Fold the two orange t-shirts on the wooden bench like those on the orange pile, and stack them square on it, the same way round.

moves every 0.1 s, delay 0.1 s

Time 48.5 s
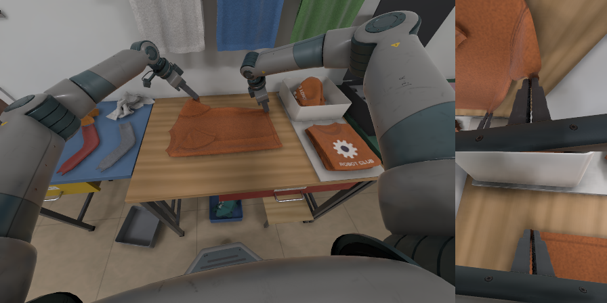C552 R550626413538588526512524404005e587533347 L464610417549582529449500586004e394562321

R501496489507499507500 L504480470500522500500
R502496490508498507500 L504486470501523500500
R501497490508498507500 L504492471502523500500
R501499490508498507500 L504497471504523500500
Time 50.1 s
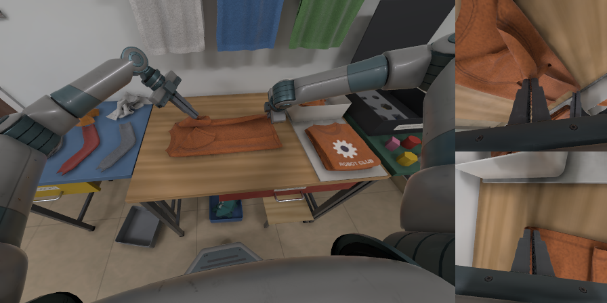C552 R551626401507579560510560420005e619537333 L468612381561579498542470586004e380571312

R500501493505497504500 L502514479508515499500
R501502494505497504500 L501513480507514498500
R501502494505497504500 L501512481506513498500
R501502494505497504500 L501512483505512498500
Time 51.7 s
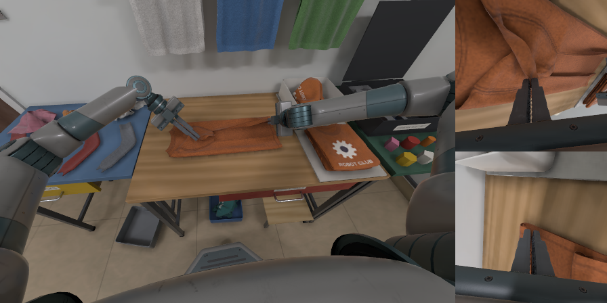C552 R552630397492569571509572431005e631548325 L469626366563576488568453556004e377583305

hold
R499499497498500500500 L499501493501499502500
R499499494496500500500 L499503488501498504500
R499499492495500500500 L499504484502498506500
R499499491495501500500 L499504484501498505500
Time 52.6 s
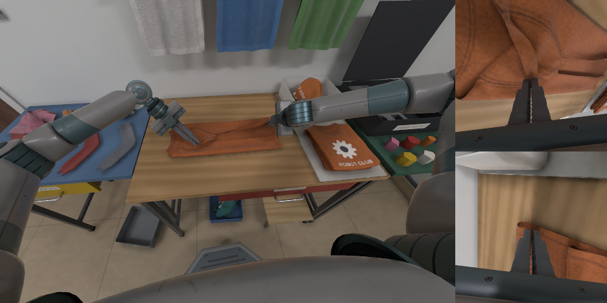C552 R551630394492574566508567426005e631546325 L469628360558581491570457557004e374582303

hold
hold
hold
R500499499496500499500 L500499499500499503500
R500500499492500498504 L499500499500497506505
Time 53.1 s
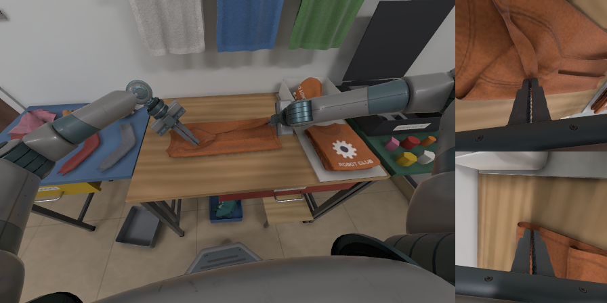C552 R551630394492575566508566425005e631545325 L469628360557581491570457557004e374582303

R499499499488499498500 L499500499499496509500
R499500498485499498506 L498501499499496511507
R499499498483500498500 L498501498499496513500
R499500497481500497506e481479512 L497501498499495515507
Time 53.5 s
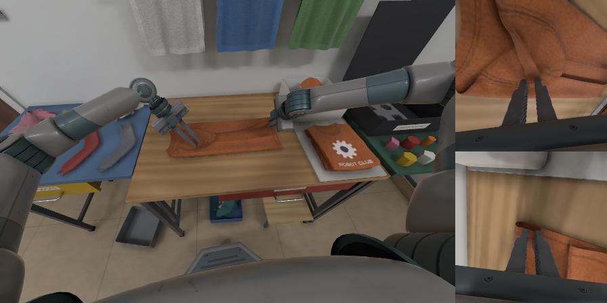C552 R551631394494585552510553416013e627540327 L469629360548588492572466561014e376578306

R498500497479500497500 L497501497499494516500
R498500497479500497500 L496501497499494516500
R498499495480500498500 L495501496499494515500
R498500492483500498500 L494500495499495513500
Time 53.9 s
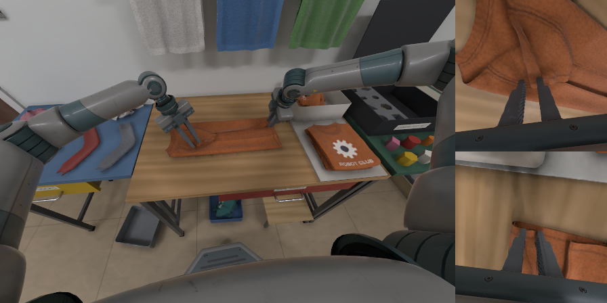C552 R551631393497595530511531405019e621533331 L467629360531595494572481566021e380572311

R499500488486500498500 L493501492499494511500e507486508
R500501484488500498500 L492500490499495510500e505488506
R500500480489500499500 L492501488500495510500
R500500478489500499500e495499503 L491501487500495509500
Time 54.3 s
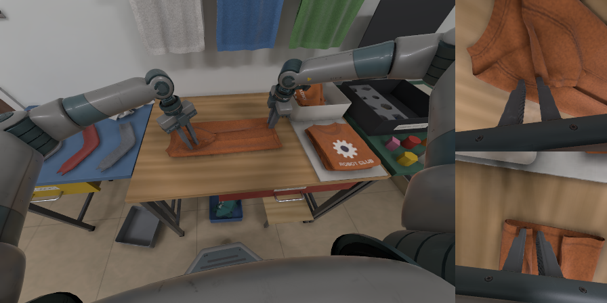C552 R551631389499599515512515402019e617533333 L465629357519598495570491571021e382568313

R501500478490500499500e495498503 L491501486500495508500
R501500479491500499500 L491500486499495507500
R501500481492500499500 L492500487499496507500
R500500483494500499500 L493500489499497506500
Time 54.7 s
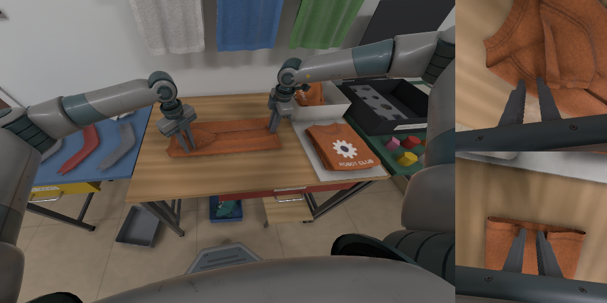C552 R551631381500600503512503401019e617532334 L462630352509599495565498576021e382566314

R501500488496500499500
hold
L499499498
hold
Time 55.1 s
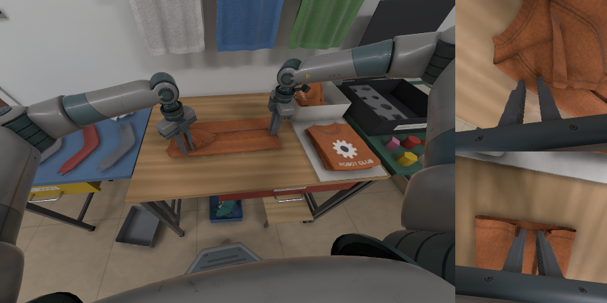C552 R552632379500600500512500401019e617532334 L461630351507600495565500576021e382565314

hold
R499495498500497500500 L500496499500501500500
R499492497500494499503 L500492499501502501503
R499488496500492499503 L501488499501503501500
R499487496501490499500 L501486500501504501500
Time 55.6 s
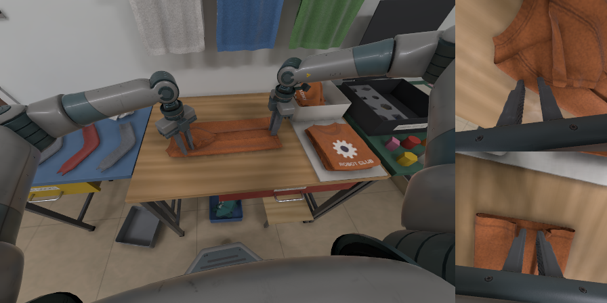C552 R551630378501600500517500402022e617531333 L461628351506600495566500575024e382564314

R499485495501489499500 L502485501501504501500
R498485495501488498500 L503484502501504501500
R498485494500487498500 L505484502501505501500
R498485493500485498500 L506484503501505501500
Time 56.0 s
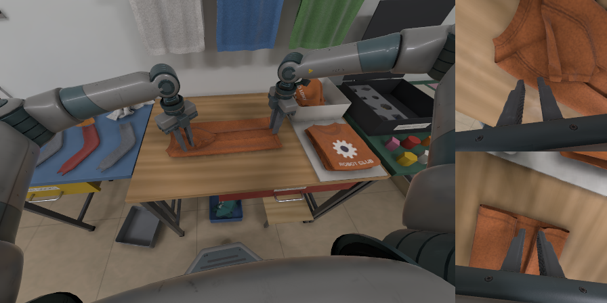C552 R551625377502600501531500405022e617529333 L462623352504600496570500571024e384561316

R497486492500484498500 L507486503502506501500
R498488490501484498503e499491498 L508488504502506502503
R497491489502482498500 L509491505502507502500
R497493488502480498500 L510493506501508501500
